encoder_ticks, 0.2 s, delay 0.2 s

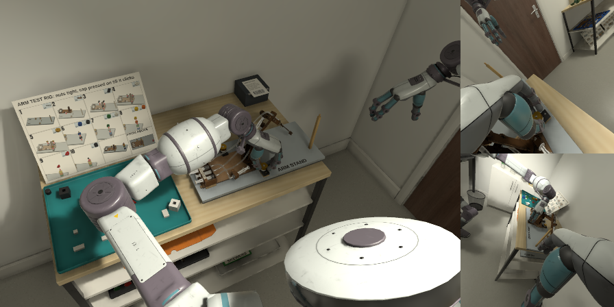R joints -22 127 52 65 149 -82 -83, 805 -449 222, 0 1 -100, 9 100 1, 119, tips 21 -14 152, 30 130 154, 6 130 155. L joints 116 38 -79 97 101 -63 -31, 745 5 62, 1 -1 -100, -8 100 -1, 18, tips 22 -37 153, 33 -75 153, 9 -78 153. Torso joints 291. Base. Camera -36 240 1015, 66 -9 -75, -10 -99 4
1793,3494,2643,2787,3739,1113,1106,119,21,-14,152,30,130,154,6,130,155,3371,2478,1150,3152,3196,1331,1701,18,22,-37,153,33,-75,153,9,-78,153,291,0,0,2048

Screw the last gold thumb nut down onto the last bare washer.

1794,3494,2643,2786,3739,1112,1106,119,21,-14,152,30,130,154,6,130,155,3392,2498,1119,3202,3101,1389,1905,20,21,-38,152,33,-78,153,9,-81,153,290,0,0,2048
